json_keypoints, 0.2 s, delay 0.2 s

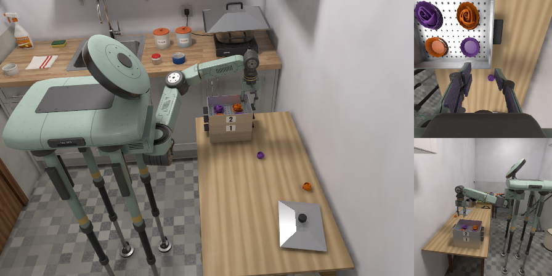R 660 342 367, 0 2 -100, 100 1 0, 48. Base. Camera 428 -971 1311, 1 75 -66, 100 -5 -4
{"arm": {"points": [660.1, 339.1, 486.7, 626.3, 341.2, 366.7, 694.2, 342.0, 366.8]}, "base": [0.0, 0.0, 0.000]}

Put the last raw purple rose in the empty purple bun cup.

{"arm": {"points": [685.0, 270.3, 453.6, 647.2, 269.9, 333.5, 723.1, 270.6, 333.6]}, "base": [0.0, 0.3, 0.000]}
